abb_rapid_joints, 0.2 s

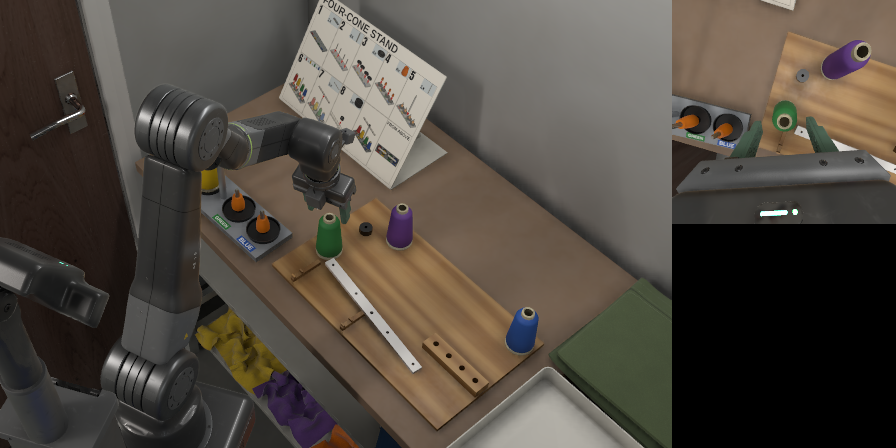R joints 11 30 93 0 45 0, 532 -158 136, 20 -4 -98, -20 -98 0, 63. Torso joints 418. Base. Camera -595 -490 1469, 63 18 -76, 28 -96 1
MoveAbsJ [11.0,30.3,93.0,0.1,44.9,0.3], vmax, fine, tool0;
g_MoveTo 62.7;
Set_torso [417.6];
Set_base [0.0,0.0,0.0];

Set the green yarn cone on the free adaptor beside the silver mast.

MoveAbsJ [11.1,32.9,94.5,0.1,40.8,0.1], vmax, fine, tool0;
Set_base [-0.2,0.1,0.0];
